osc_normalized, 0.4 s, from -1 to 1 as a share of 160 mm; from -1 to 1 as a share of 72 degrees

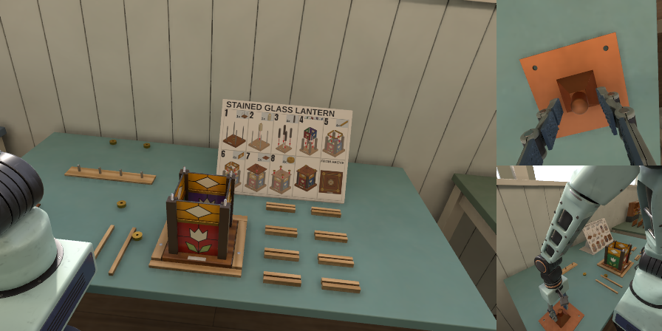R 295 277 65, 0 0 -100, -8 100 0, 54. Base. Camera -375 -400 657, 86 2 -51, 7 -99 8

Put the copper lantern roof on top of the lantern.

[0.001, 0.001, -0.001, -0.002, -0.007, 0.000, 0.96, 0.000, 0.000, 0.000]
